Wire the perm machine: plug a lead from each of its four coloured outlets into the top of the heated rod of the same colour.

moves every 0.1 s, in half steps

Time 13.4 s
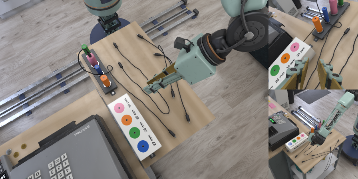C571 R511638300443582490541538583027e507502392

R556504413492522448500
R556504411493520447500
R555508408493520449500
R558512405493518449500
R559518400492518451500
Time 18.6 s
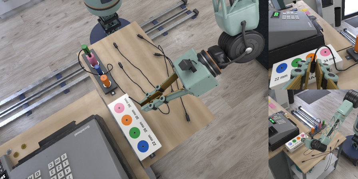C571 R503638284425555463476530592012e515514388

R443504527507478556500
R438508523508478555500
R435512518508478555500
R433518508508480549500
R439522498507484541500
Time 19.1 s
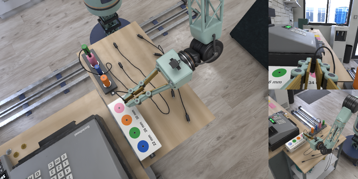C571 R487641288417522449449507586012e519523386

R447520491505490528500
R461516487503494518500
R478510492501498508500
hold
hold
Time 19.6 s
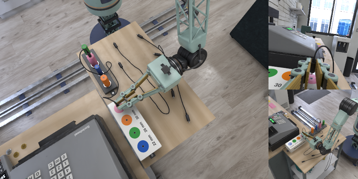C571 R480644286417513446445500584012e517530381

hold
hold
R497508500
R497516500
R497520500
R500520500
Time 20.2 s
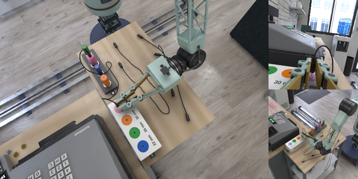C571 R480646286417514446445500584012e518532380

R500520500
R498520499
R498520499
R498518499
R498514499
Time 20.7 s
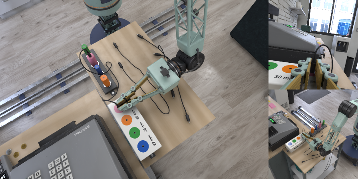C571 R480649287417512446445500584012e519535379

hold
hold
R498508499
R498502499501500498514
hold
hold
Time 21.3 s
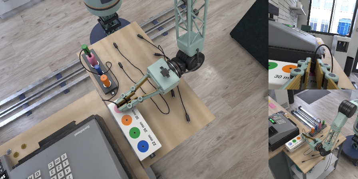C571 R480650286417513446445500584020e518535379

R497500500
hold
hold
hold
hold
R520496514503496500500
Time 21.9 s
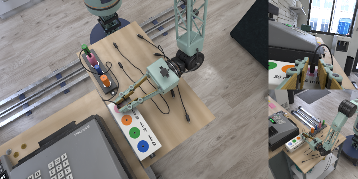C571 R480649286417513446445500584027e518535379

R541492529503494500500
R562484548502500489500
R564482555501510472500
R560476559500520457500
R553476558499528449500
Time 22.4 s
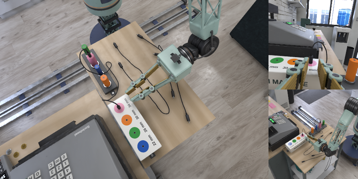C571 R493646298419526448448508585027e524522390

R543478555500532448500
R531476556500534448500
R521476555502534446500
R514478554502536446500
R505480552500538448500
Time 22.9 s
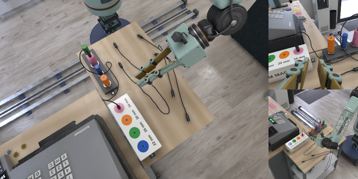C571 R501640313427561469481526595027e515499400

R500484552502540449500
R490486555503542450500
R483486554502544452500
R476492553502546454500
R470496551504548456500
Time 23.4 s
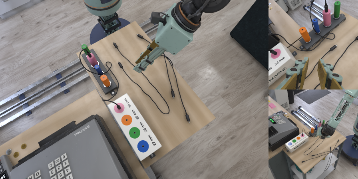C571 R498637327450586490526526593027e496480406

R461502546504550459500
R452508541504552461500
R446516535504554464500
R441526526503554469500
R446532511502550473500
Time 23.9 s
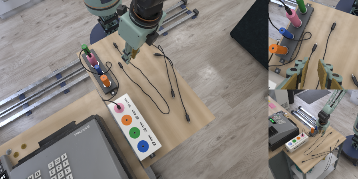C571 R486640337478597506569511571027e474471406

R452536504503544479500
R464534496503534484500
R474530493502524489500
R487516494
hold
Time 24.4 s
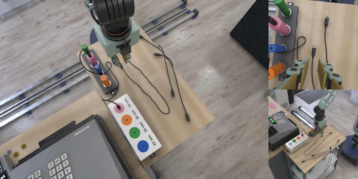C571 R478648336494599511587499550027e463473399

R500500500
hold
hold
hold
R494520510
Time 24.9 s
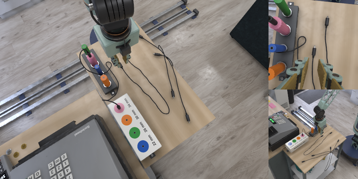C571 R478648336494599511586500550027e463473399

R486544522
R485566527500502500500
R489570522
R494564513
R495552506
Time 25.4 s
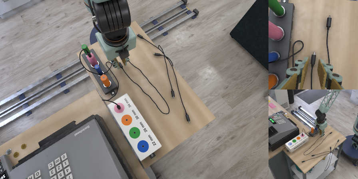C571 R475663341494599512587500550027e464479393

R499534502
R499520502
R500508500
hold
R500502500
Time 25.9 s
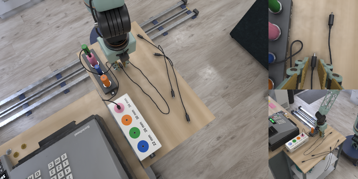C571 R475667341494599511587500550027e464482390

R500502500500500500490
R500502500500500500490
R500502500502500501490
hold
R500500500500500500484
hold
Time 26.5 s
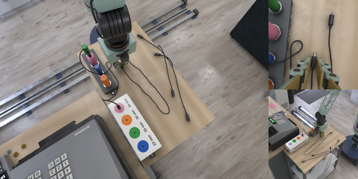C571 R475668341493599512587500550016e464482390

hold
hold
hold
hold
R503478497497502503500
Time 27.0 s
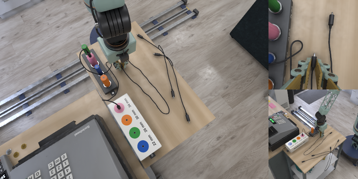C571 R475668341494599511587500550012e464482390

R505454494493506505500
R511430484488514511500
R518426470483522517500
R525428456479528521500
R528436445476532525500
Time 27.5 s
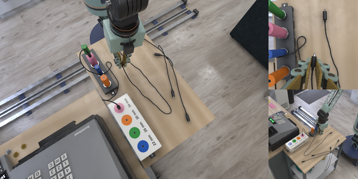C571 R479650334483599500593516532012e468473401

R531448437474534528500
R532458435471534528500
R531468437467534527500
R528474437464532527500
R526480436461530527500
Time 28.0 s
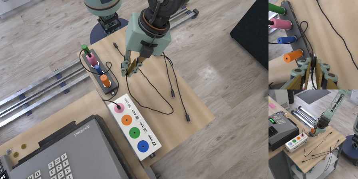C571 R486640318460590484592540496012e483476403

R526484438458530527500
R525490440457528526500
R522492440454526526500
R518494439451524524500
R518498439446522523500
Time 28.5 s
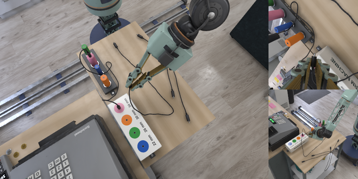C571 R492637303437571467577547456012e500489399

R517500441445520521500
R514502441445518521500
R510506440445514518500
R504510437442512519500
R497514436442510516500
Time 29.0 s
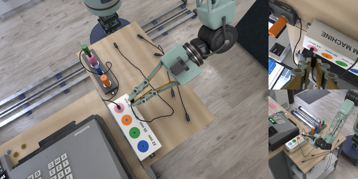C571 R494638288423542453561529426012e514510391

R491518437442508516500
R484520444446506514500
R479522451453504512500
R474520462465502510500
R475518474476500506500
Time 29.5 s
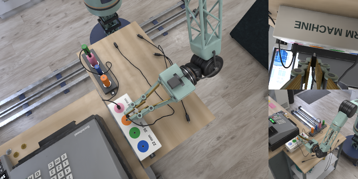C571 R489643275416516447554502416012e519534380

R484512489
hold
hold
R500500500
hold
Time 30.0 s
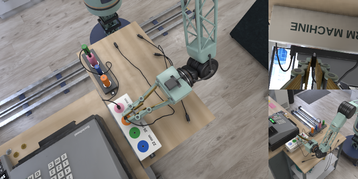C571 R488644274417513446555500416012e519538378

R500508500
R500516500
R501520498
R500520500
R500518500
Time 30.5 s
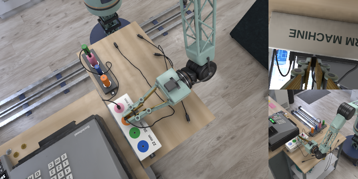C571 R488647274417513446554500416012e519541377

R500520500
R500522500
R500522500
R500516500
hold
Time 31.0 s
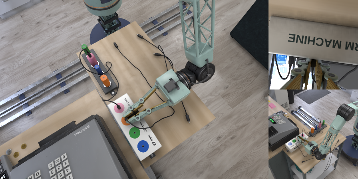C571 R488649274417512446554500416012e520544376

hold
R500508500
R500502500501500498514
hold
hold
R500500500
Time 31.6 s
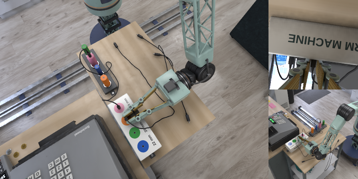C571 R488649274417512446554500416024e520543376

hold
hold
hold
hold
R518498513503496500500
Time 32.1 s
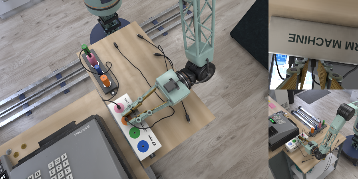C571 R488649274417513446554500416027e520543377

R536494528507494501500
R552486550517492502500
R554484560531492498500
R549478569544492495500
R541478572553492493500
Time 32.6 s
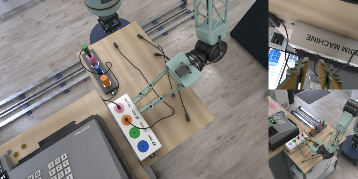C571 R501645288422526443562520424027e525529387

R530482570556492490500
R521480571557490488500
R515482571557488486500
R510482572557488486500
R503482571554486486500
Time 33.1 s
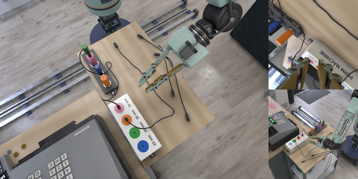C571 R505641305431553452571544446027e519502401

R497484571554484483500
R492484574552482482500
R487486573551480480500
R482488574549478479500
R479488574548476478500
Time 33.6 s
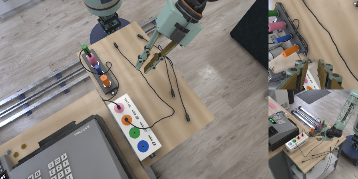C571 R502637326449581470586549486027e503480411

R473492574544474477500
R471494577541472477500
R464494579539472476500
R459496581538470477500
R453500583534472476500
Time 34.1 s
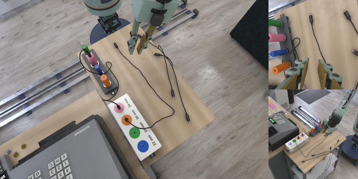C571 R495636344469594486592534521027e484464419

R447506584532472475500
R437514583531474476500
R432520579529476478500
R433532563526484482500
R433540545523490485500
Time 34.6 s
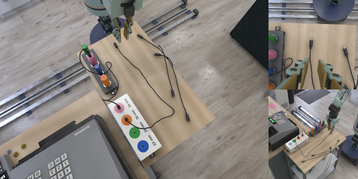C571 R477641365489599504588507548027e466457422

R446544520518494489500
R463536503511498493500
R481520497507500498500
hold
hold
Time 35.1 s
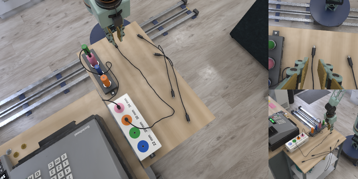C571 R471648366494599512587499549027e459461413

hold
R492522512
R486546522
R484566525
R487570521499498502500
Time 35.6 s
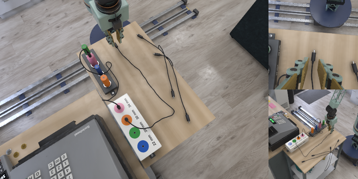C571 R468657370494599512587500549027e460465408

R491564513
R498552506
R499532502
R500520503
R500508500
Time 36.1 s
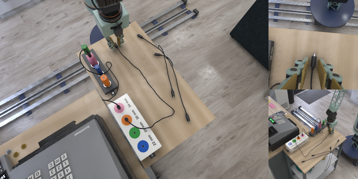C571 R468667372493599511587500550026e463472400

hold
R500502500500500500473
hold
hold
hold
hold
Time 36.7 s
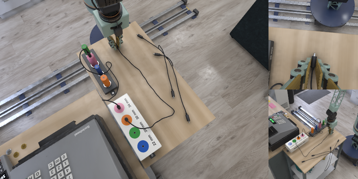C571 R468668372493599511587500550013e463472400

hold
hold
hold
R500480500497504497500
R498458499491512495500
R498436496487524491500
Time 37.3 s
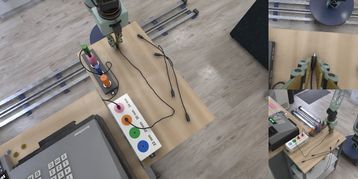C571 R467664372495599509588501547012e461469404

R499432489482536487500
R500430484480544483500
R503430479476548482500
R503436471473548485500
R503442469474544488500
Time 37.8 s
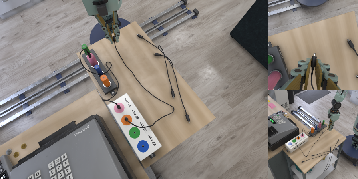C571 R468646367507599488599494511012e451454423

R502460473477532493500
R502476483484520497500
R506486484489514498500
R506490487489512498500
R502488489490512499500
